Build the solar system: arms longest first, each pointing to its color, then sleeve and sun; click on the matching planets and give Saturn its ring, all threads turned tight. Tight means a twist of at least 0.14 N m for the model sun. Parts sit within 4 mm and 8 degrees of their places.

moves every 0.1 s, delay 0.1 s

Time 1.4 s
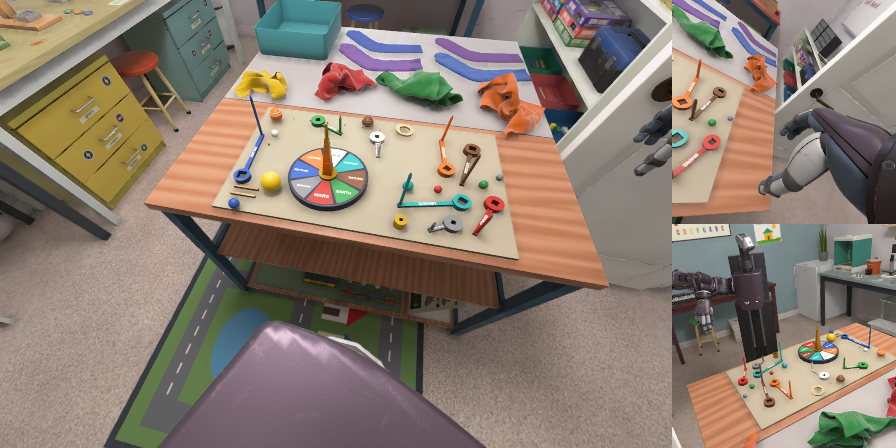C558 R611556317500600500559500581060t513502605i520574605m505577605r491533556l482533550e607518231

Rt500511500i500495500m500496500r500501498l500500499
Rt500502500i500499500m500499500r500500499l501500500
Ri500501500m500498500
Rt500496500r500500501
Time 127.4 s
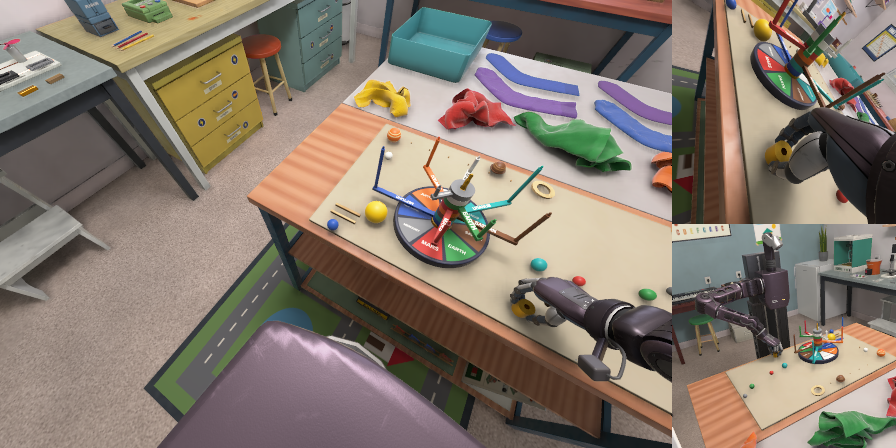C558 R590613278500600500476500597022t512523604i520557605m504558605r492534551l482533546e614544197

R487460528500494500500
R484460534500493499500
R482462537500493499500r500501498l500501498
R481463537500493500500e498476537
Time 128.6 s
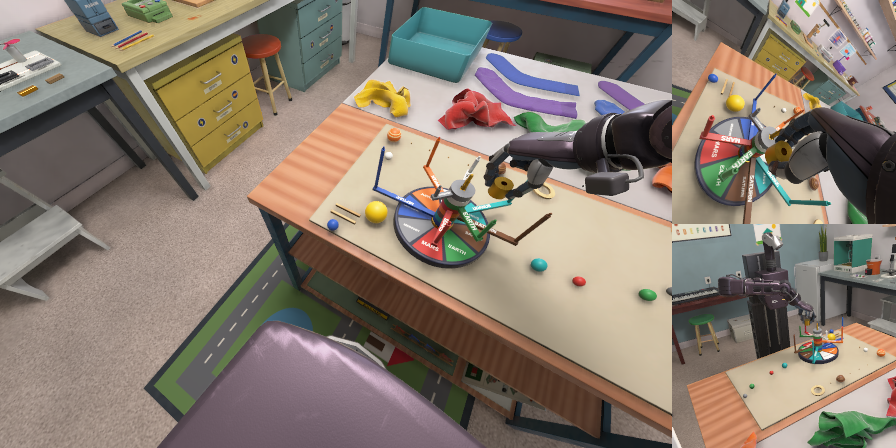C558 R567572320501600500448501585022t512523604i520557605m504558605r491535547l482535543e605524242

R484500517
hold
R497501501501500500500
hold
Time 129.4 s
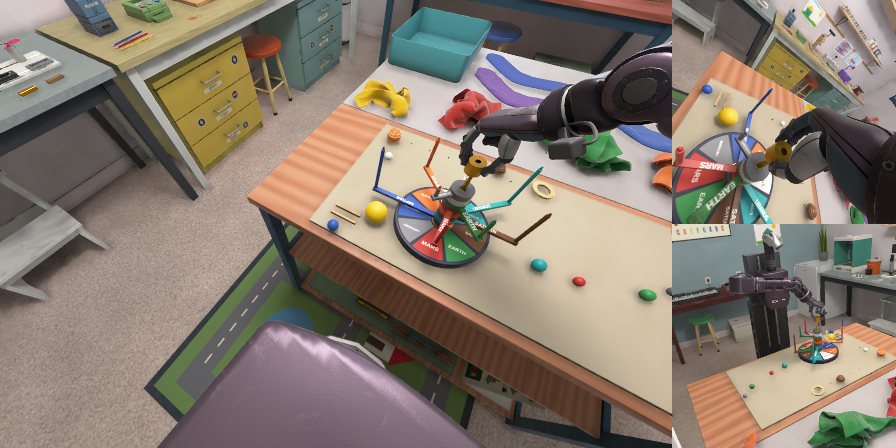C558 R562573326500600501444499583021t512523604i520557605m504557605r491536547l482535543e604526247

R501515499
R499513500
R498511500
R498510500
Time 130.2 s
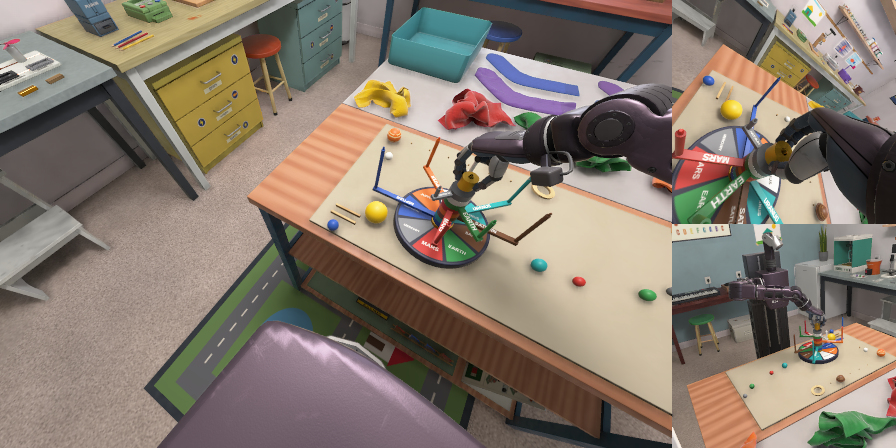C558 R563582326499600501444499583022t512523604i520557605m504557605r491536547l482535543e605531247

R499503500
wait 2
Rt501511497i499494498m501494498
Rt500499500i500499500m500499500
Rt500498500i500502500m500502500
Rt500496500i500504500m499504500
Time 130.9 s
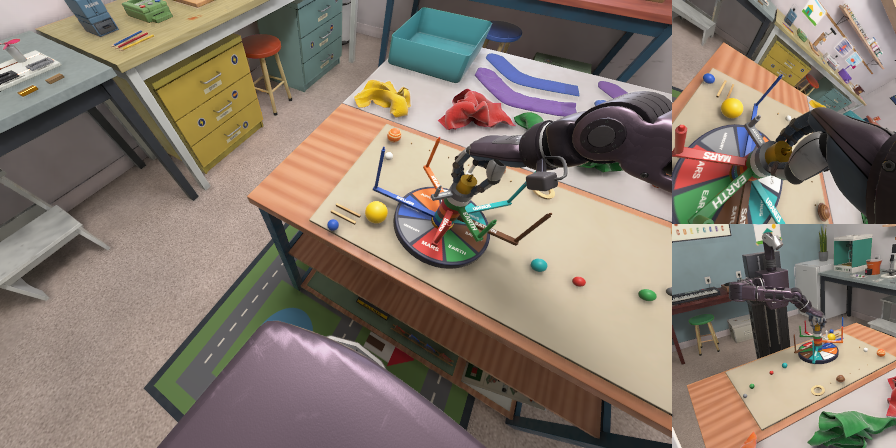C558 R563583326499600501444499583025t512521604i520558605m505558605r491536547l482535543e605531247

Rt500493500i500507500m500507500r500500501l500500501
Rt500493500i500506500r500499504l500500503
Rt500496500i500502500m501503500r500499503l500499503
Rm501500500r500499505l501498505
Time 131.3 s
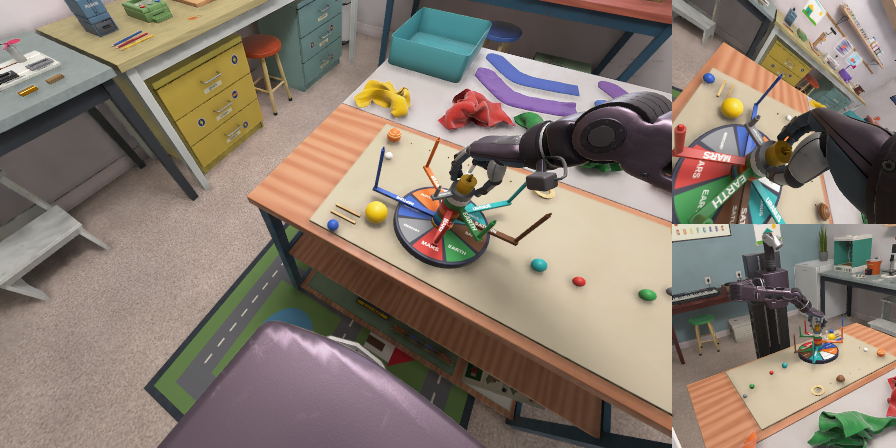C558 R563583326499600501444499583038t512515604i520565605m505565605r491535550l481535545e605531247

R498496499t501495500i500505500m501505500r500499504l501498503
R496488499r500499504
R487486498t500490500i500510500m500510500r500500502l500500501e496485501
R473492497500501500500r500500501l500500501
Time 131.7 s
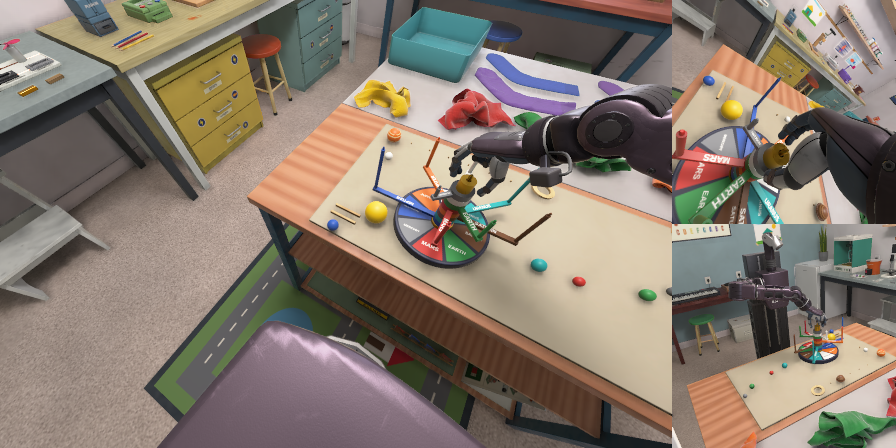C558 R561580326499600501444499583049t513509604i520570605m506570606r491534555l482533549e604529247

R460503496500502499500t500492500i500507500m500507500l500500501
R451513497500503499500
R450523500
R453532505499500500500e476502532
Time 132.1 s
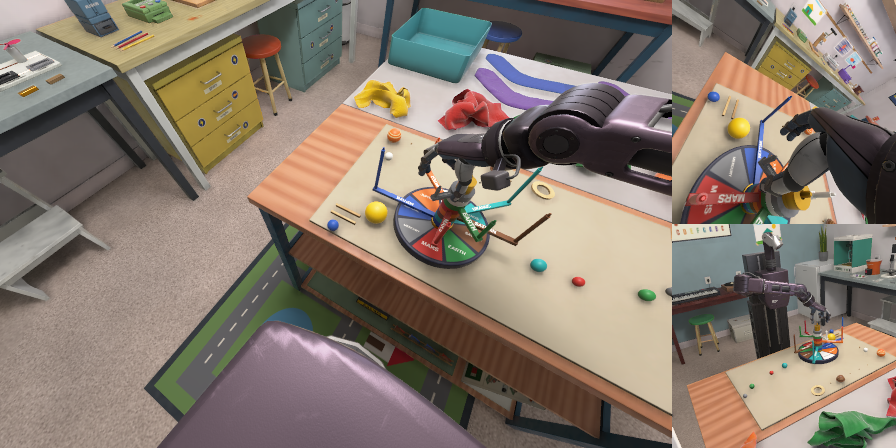C558 R544584325500600501447499585063t513502605i520577605m505577606r492534555l482533550e598524255

R459539511e475512534
R464543516500499500500e475521534
R470541516500499500500e478525529
R477534514500498500500e481521522
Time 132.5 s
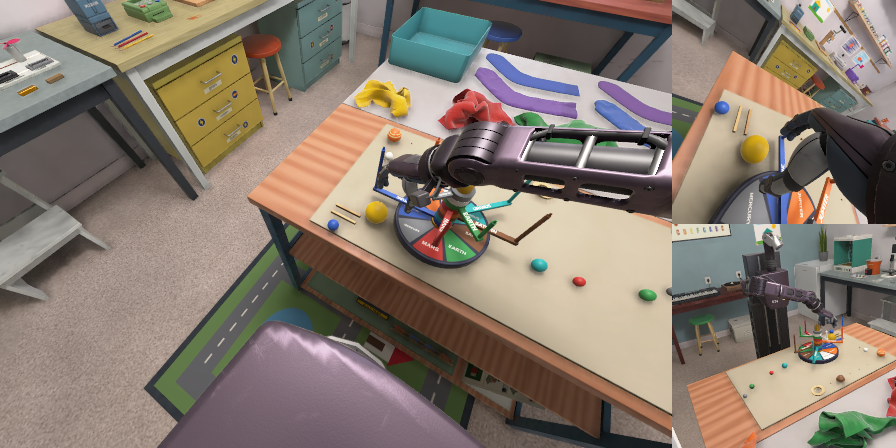C558 R529600330500600500446500584063t513501604i520577605m505577606r492534555l482533550e588532268

R486522509e489515512
R494510504e495506505
hold
hold
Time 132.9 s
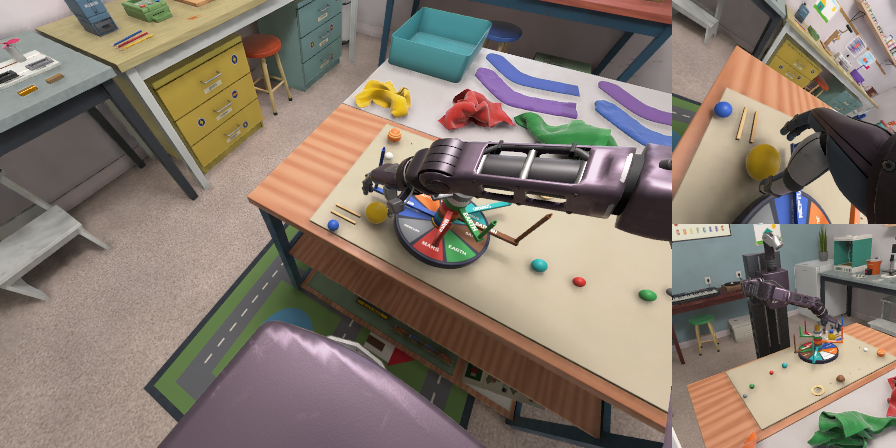C558 R526605332500600500445500583063t513501604i520577605m505577606r492534555l482533550e585536272

hold
R499508500
R499515499
R499520499
R499520499t500505500i500495500m500495500
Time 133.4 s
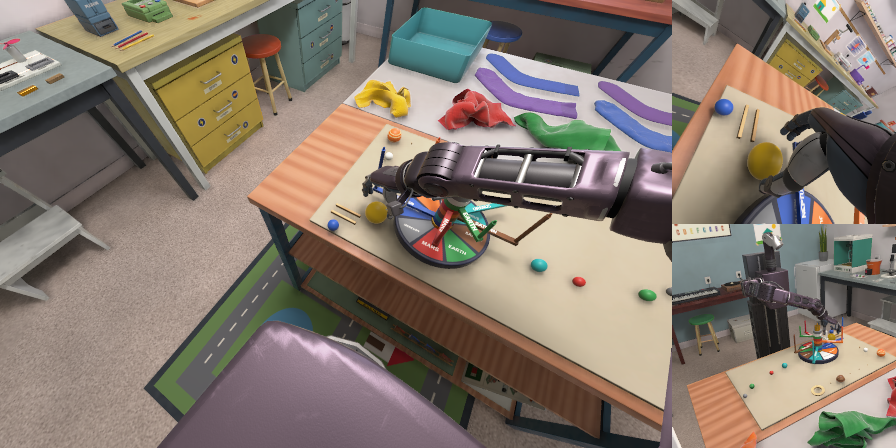C558 R526609332500600500445500583063t513501604i520577605m505577606r492534555l482533550e585539272

R499518499
R499513500t500505500i500495500m500495500
R499507500t500505500i500495500m500495500
Rt500505500i500495500m500495500
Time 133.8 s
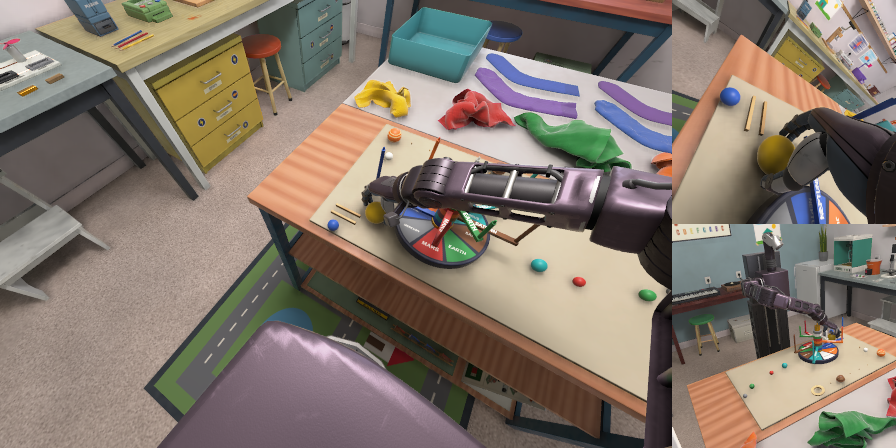C558 R526615332500600500445500583053t513506605i520572605m505572606r492534555l482533550e584543273

Rt500504500i500495500m500495500
Rt500499500i500501500m500495500
Rt500505500i500498500m500498499
Rt501515498i500494499m500494498r500500498l501500499
Rt501525496i499489499m500491497l501500498
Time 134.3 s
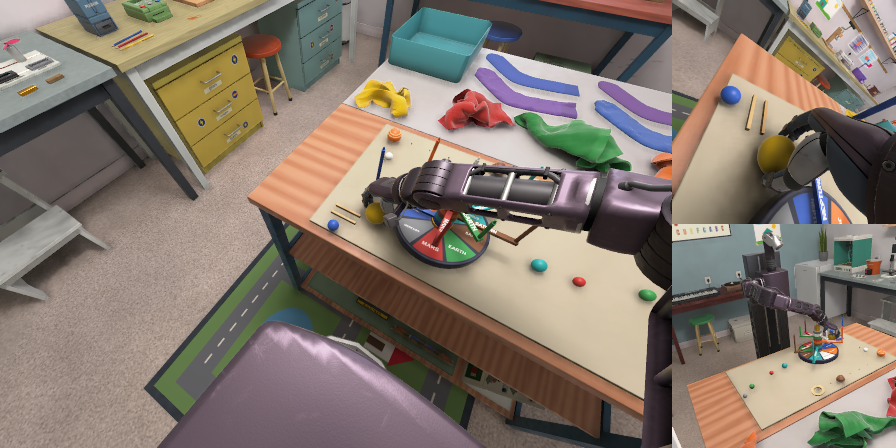C558 R526615332500600500445500583048t513508605i520569605m505568605r492534555l482533550e584544273

Rt501525495i499488498m500489497r500500497
Rt502525495i499486498m500487497l501500498
R500495499t502525495r500500498l500500498
R501485499r500500498
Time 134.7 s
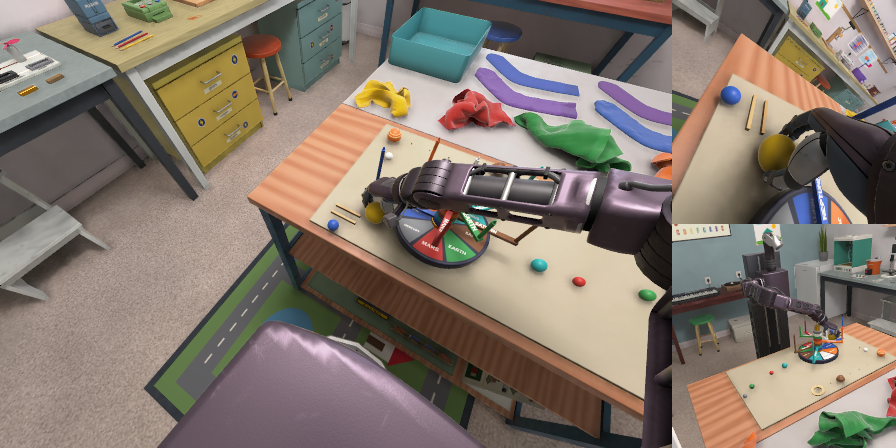C558 R526615332500600500445500583044t513511604i520568605m506567605r492534552l483533547e585543273

R506472498501496500500r500500498l500500498
R513461497500490500500
R519454498500486500500r500500498l500501498
R519452502500483500500
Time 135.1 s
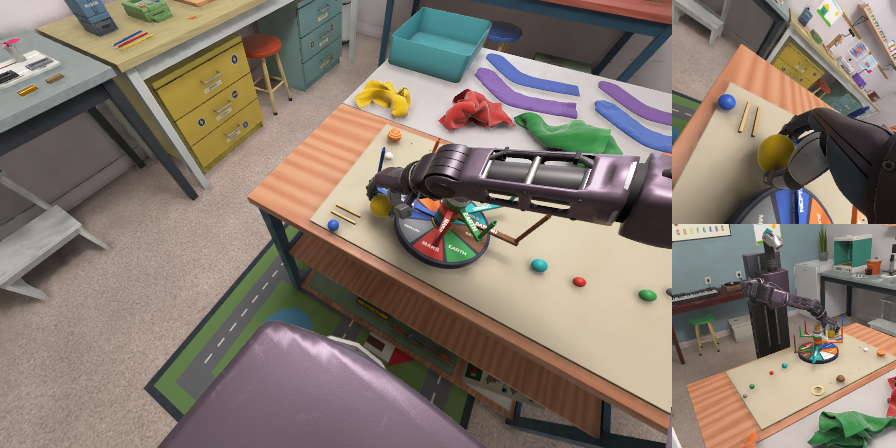C558 R530603331500600500438500578044t513511604i521567605m506567605r492534550l482533545e589533268

R517453504500480500500
R516456505500478500500r500501498l500501499
R517460501500478500500
R522465497500479500500
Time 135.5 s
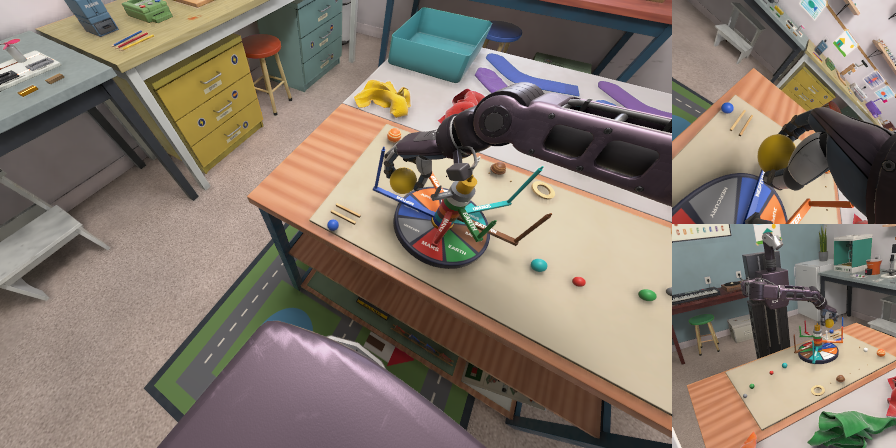C558 R537584333500600501419500559044t513511604i521567605m506567605r492534548l482534543e592534265

R526469493500479499500e503496496
R530473492500480499500e502494497
R533478490500480499500r500501500e502492496
R536487488500481500500e503490495
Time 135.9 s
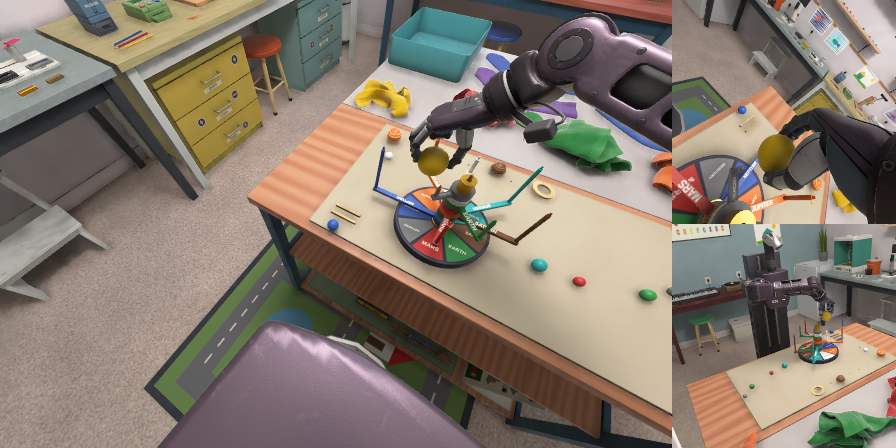C558 R549571330500600501406500534044t513511604i521567605m506567605r492535547l482535543e594533263

R534494488500483500500e502489495
R527500490500487499500e501490496
R517504493500493499500e501494498
R507503497500497499500
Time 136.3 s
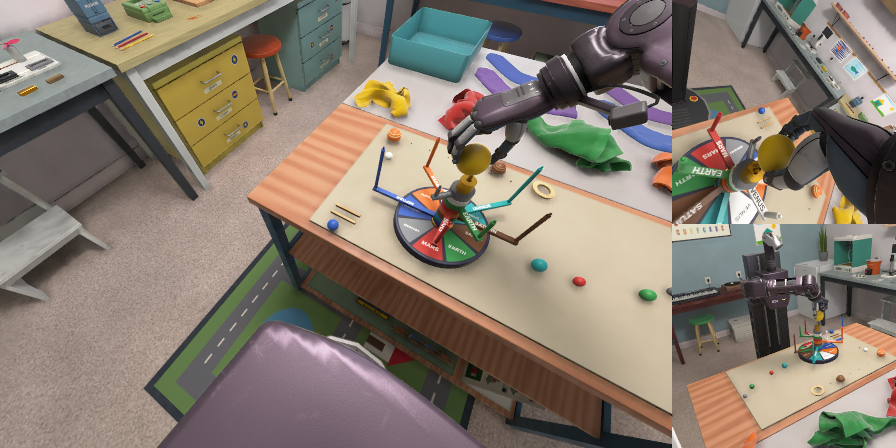C558 R561569326500600501401500513044t513511604i521567605m506567605r492535547l482535543e595530261

hold
Rt503526494i498487498
hold
hold
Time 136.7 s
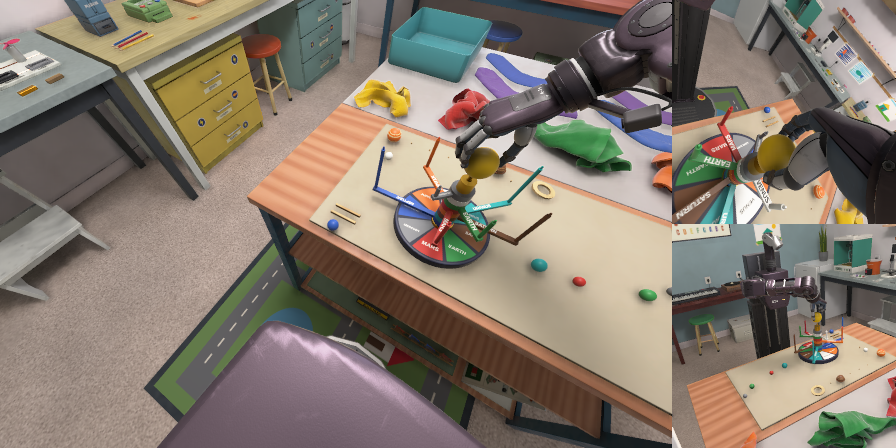C558 R563569326500600501401500511044t513511604i520567605m506567605r492535547l482535543e595530261

hold
R499504501499500500500
R499508502
R499510502
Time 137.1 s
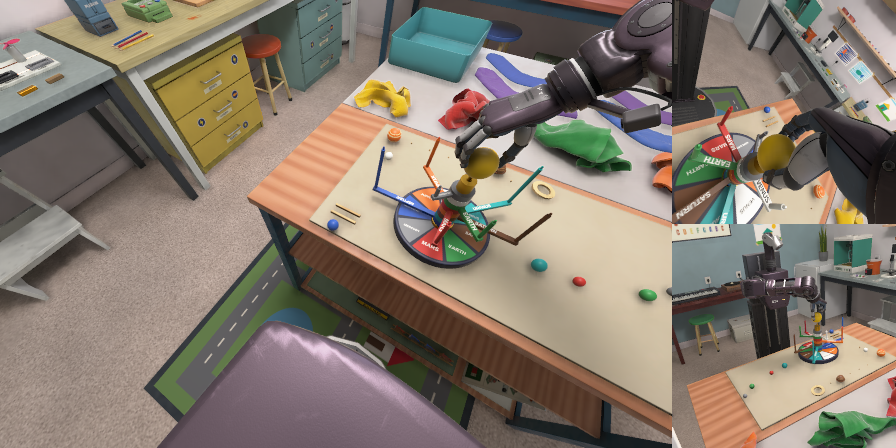C558 R563570326500600500401500511044t514511604i520567605m506567605r492535547l482535543e595531261

R499508500
hold
R499502500
R499501500
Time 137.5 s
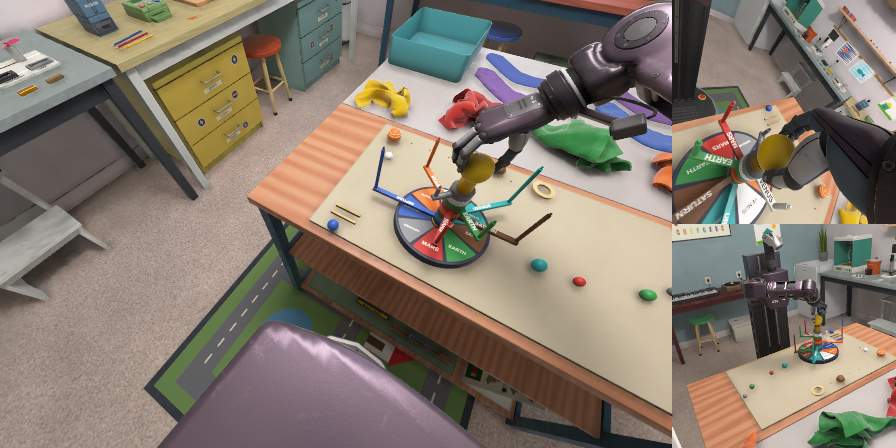C558 R563573326500600500401500511044t514511604i520567605m506567605r492535547l482535543e595532262

hold
hold
R499500499500523499500t501523495i498488498m500488497
R499500499500545499500t501522496i498488499m500489498e520479468
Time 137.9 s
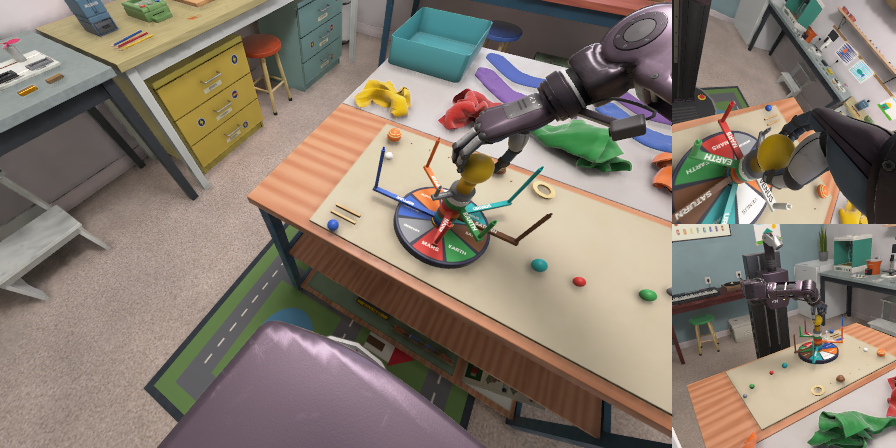C558 R563573326500600500401500513044t514511604i520567605m506567605r492535547l482535543e596532259

R500500499500557499500t500522496i498489499
R500500499500558500500t501521496i499489499m500490498e504455469
R499501500500555500500t501520497
R498501500500552499500
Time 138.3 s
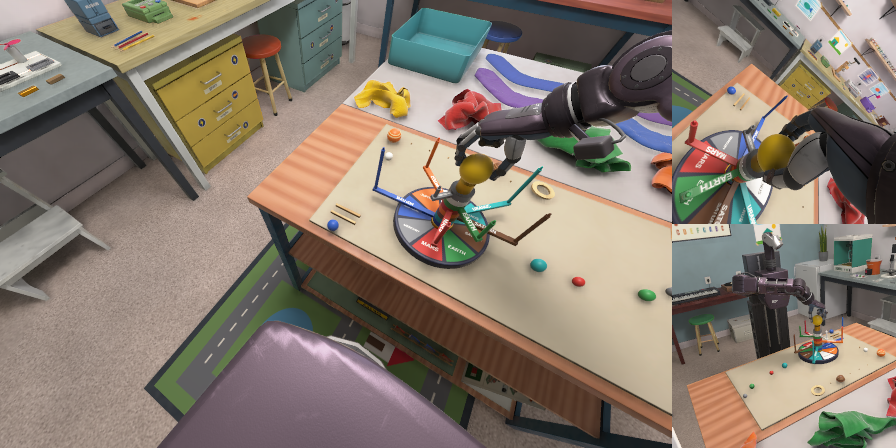C558 R563573326500600500438500579044t514511605i520568605m505567606r492535547l482535543e599516247

R498500500500547499500e450429502
R498500499500545500500i499490499m500491498
R499500499500543500500i499491499e425446514
R499500498499545500500e441469513
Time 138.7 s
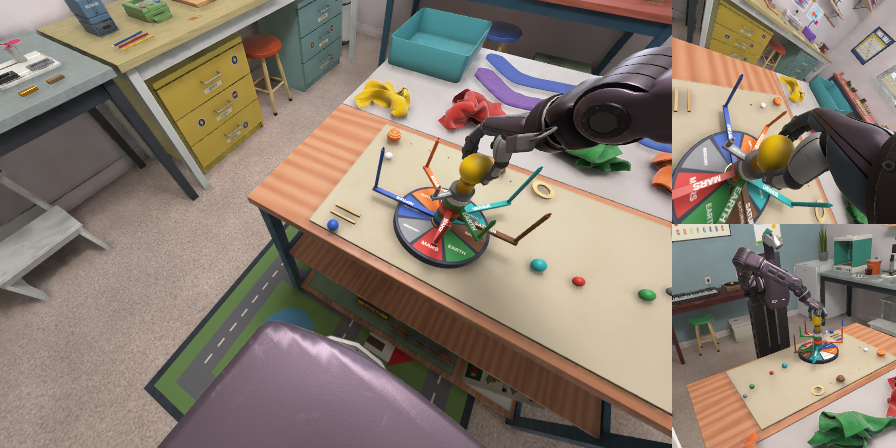C558 R563573326500600500498500600044t513510605i520567605m506567606r492535547l482535543e575491250

R499500499500549499500e467490513
R499501499500553499500e489505515
R499500500500556500500t501519497i498490499e500516520
R498500500500558500500e503524526
